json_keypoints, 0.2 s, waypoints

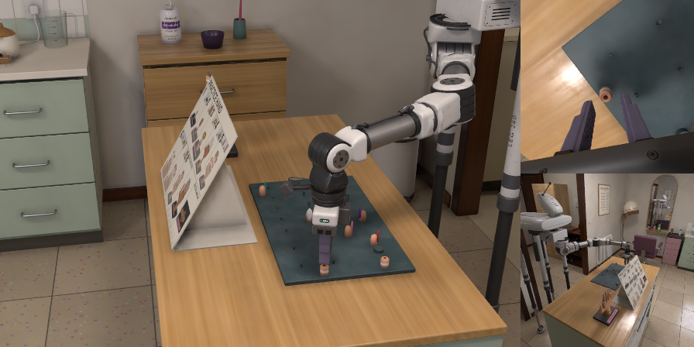R 779 415 61, 0 -1 -100, -50 -87 1, 32. Base. Camera 1308 1527 825, -30 -85 -43, -94 33 0
{"arm": {"points": [778.8, 416.4, 181.4, 791.6, 437.9, 61.2, 765.6, 392.9, 61.6]}, "base": [0.0, 0.0, 0.000]}

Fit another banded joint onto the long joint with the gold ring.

{"arm": {"points": [781.7, 416.7, 177.4, 794.0, 439.2, 57.3, 768.3, 394.1, 57.5]}, "base": [-0.1, 0.3, 0.000]}
